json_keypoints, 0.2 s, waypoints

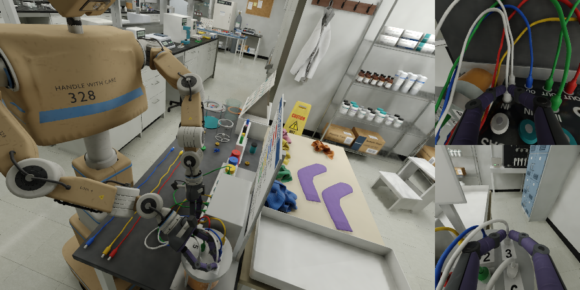R 666 -87 171, 90 13 -41, 14 -99 -1, 1, tips 0 -9 146, 0 8 146. L 519 35 99, 32 -16 -93, -30 92 -26, 1, tips 0 8 146, 0 -10 147. Base. Camera 749 -362 752, -38 73 -57, 82 54 16
{"right": {"points": [557.4, -103.0, 220.0, 664.5, -76.9, 171.4, 667.4, -98.0, 171.1], "thumb": [0.0, -9.4, 145.6], "index": [0.0, 8.5, 146.2]}, "left": {"points": [479.8, 53.3, 211.2, 515.6, 44.2, 96.5, 521.8, 24.9, 101.9], "thumb": [0.0, 7.8, 146.0], "index": [0.0, -9.8, 147.0]}, "base": [0.0, 0.0, 0.000]}

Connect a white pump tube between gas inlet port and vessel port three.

{"right": {"points": [555.7, -105.5, 201.6, 662.2, -80.8, 151.0, 664.9, -100.7, 151.0], "thumb": [0.0, 4.7, 139.0], "index": [0.0, -12.9, 135.9]}, "left": {"points": [480.6, 53.4, 211.0, 516.2, 43.9, 96.3, 522.2, 25.5, 101.5], "thumb": [0.0, 2.5, 143.7], "index": [0.0, -0.2, 143.2]}}
